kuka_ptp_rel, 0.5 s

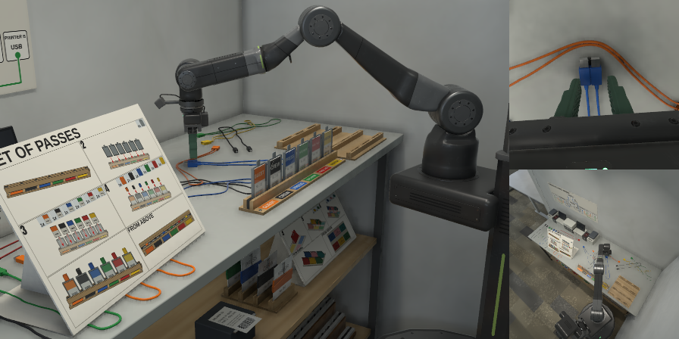R joints -48 66 37 -1 77 -6, 588 486 940, 1 -1 -100, 81 -58 1, 34. Torso joints 493. Base. Camera -723 1481 1413, 69 -65 -31, -69 -73 0

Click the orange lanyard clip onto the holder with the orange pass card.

PTP_REL {A1 1.74, A2 -1.77, A3 3.44, A4 -5.50, A5 -1.13, A6 -18.98}
